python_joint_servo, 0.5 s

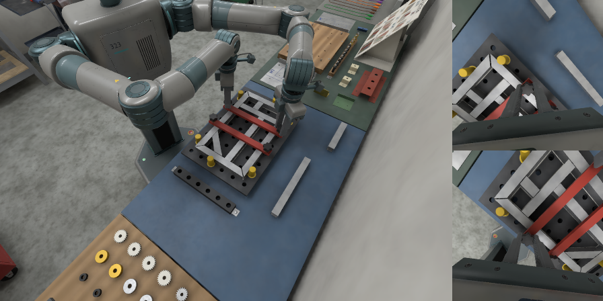R joints 95 -15 -90 97 -86 89 59, 386 227 102, 0 0 -100, 79 -61 0, 30. L joints 88 48 -82 99 89 -96 -58, 624 302 102, 0 0 -100, 95 -31 0, 30. Torso joints 670. Base. Camera 913 -157 755, -44 30 -85, 60 80 -2
right.servo_j([1.651, -0.254, -1.562, 1.694, -1.496, 1.551, 1.033])
right.gripper.move(0.030)
left.servo_j([1.530, 0.839, -1.432, 1.720, 1.557, -1.679, -1.012])
left.gripper.move(0.030)
torso.move(0.670)
base.move(0.000, 0.000, 0.000)

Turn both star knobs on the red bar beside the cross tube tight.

right.servo_j([1.672, -0.255, -1.584, 1.699, -1.488, 1.520, 2.248])
right.gripper.move(0.018)
left.servo_j([1.519, 0.838, -1.421, 1.716, 1.552, -1.684, -2.218])
left.gripper.move(0.018)
torso.move(0.671)
